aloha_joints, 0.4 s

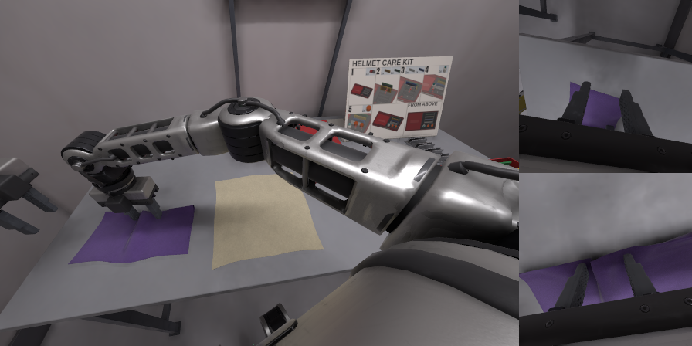R joints 86 -12 -99 53 -89 81 90, 474 107 14, 0 0 -100, -42 -91 0, 50. L joints 93 49 -93 86 92 -89 -77, 502 279 92, 0 0 -100, 91 -40 0, 41. Torso joints 400. Base. Head -28 45. Camera 111 -39 416, 62 -34 -70, -48 -88 0
[1.620, 0.861, -1.620, 1.501, 1.606, -1.557, -1.347, 0.37, 1.494, -0.203, -1.731, 0.932, -1.549, 1.410, 1.574, 0.45, 0.400, 0.000, 0.000, 0.000, -0.497, 0.781]

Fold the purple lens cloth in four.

[1.620, 0.861, -1.620, 1.500, 1.606, -1.558, -1.348, 0.37, 1.492, -0.204, -1.732, 0.930, -1.550, 1.408, 1.556, 0.31, 0.399, 0.000, 0.000, 0.000, -0.496, 0.781]
